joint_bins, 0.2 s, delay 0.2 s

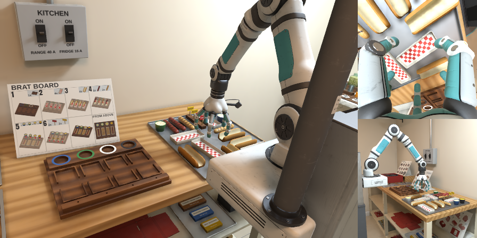R joints 13 28 115 0 37 -108, 520 -107 130, -1 0 -100, -8 100 0, 122, tips 0 -72 147, 65 -21 147, 40 55 147, -40 55 147, -65 -21 147. Torso joints 762. Base. Camera -286 631 688, 74 -51 -44, -53 -84 9

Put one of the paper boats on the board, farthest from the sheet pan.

127 136 127 128 122 129 150 128 132 128 122 130 128 125 124 128 131 124 128 134 130 128 128 128 128 128
